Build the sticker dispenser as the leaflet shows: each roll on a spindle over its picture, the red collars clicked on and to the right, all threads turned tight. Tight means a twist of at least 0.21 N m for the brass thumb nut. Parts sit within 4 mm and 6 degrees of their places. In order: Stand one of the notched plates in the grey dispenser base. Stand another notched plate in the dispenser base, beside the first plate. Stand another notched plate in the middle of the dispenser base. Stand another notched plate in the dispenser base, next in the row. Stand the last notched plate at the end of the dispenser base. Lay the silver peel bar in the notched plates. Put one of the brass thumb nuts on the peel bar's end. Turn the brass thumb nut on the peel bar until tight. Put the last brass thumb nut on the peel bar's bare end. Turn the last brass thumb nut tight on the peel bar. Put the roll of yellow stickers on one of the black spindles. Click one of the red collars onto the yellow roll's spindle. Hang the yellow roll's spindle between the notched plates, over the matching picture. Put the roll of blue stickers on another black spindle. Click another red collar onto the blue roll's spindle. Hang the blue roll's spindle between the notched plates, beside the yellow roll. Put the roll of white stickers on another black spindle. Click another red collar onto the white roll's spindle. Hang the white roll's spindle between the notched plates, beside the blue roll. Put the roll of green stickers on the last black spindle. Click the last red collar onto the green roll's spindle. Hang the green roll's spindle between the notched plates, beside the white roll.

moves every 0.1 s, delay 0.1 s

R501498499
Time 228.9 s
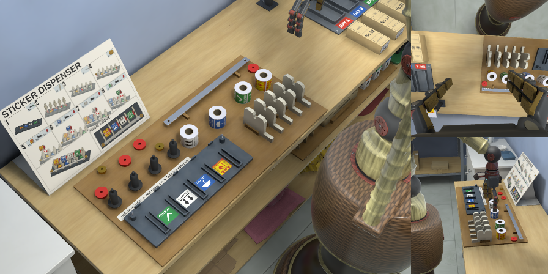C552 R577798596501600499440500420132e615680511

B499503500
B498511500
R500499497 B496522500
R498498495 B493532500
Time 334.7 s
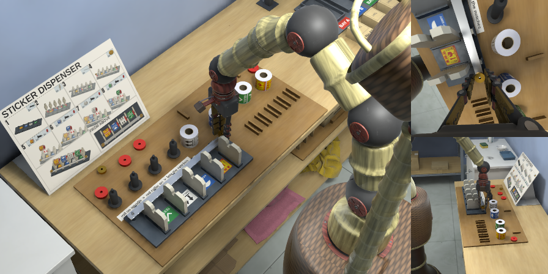C552 R512853531501600499453501588028e556704480

R501498499500471501500
R501498498501452500500
R501498499501448500500
R501499499500448500500
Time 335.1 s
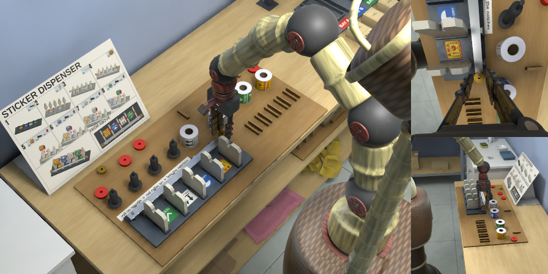C552 R512853531501600500423501563032e556703480

R501499500500448500500
R501499500500447500500
R501498499500447500488
R501498499500448499500
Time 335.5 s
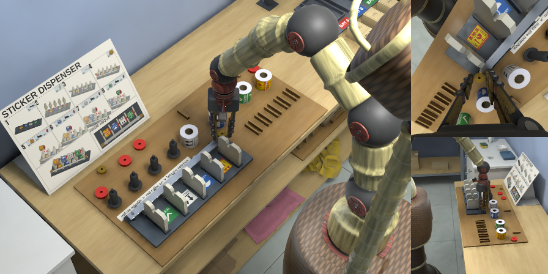C552 R512853531500600500400500491032e557703480

R501498499500455499500
R501499500500490500500
R501499500500529501500
R501499500500549501500
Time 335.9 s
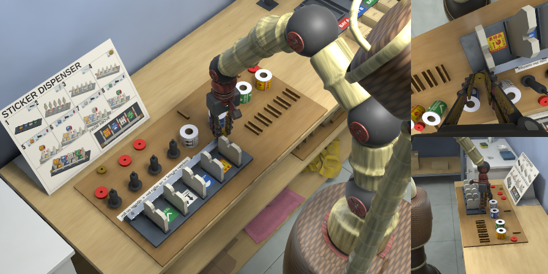C552 R512853531501600499410500457026e556703480

R500498500500553500500
R500498500500553500500
R500498500500552500500
R500498500500552500500
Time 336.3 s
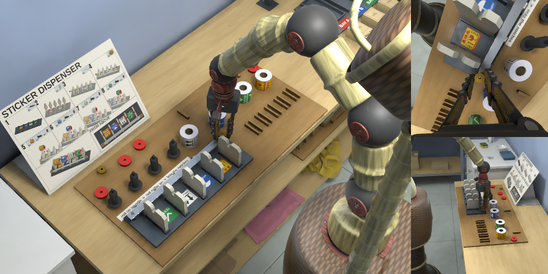C552 R512853531501600499405501532025e556704480

R500498500501552500510
R500498500501553500507
R500498500501546501500
R501498501500510501500
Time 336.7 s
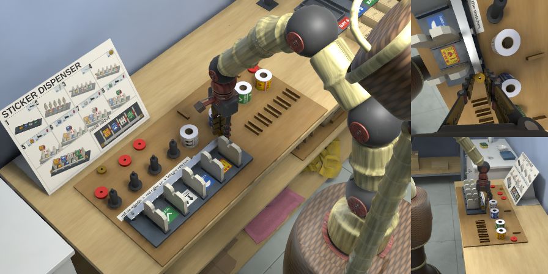C552 R512853531501600500453501588027e556704480

R502499500500471500500
R501499499500451500500
R501498498500447500500
R501498499500447500500
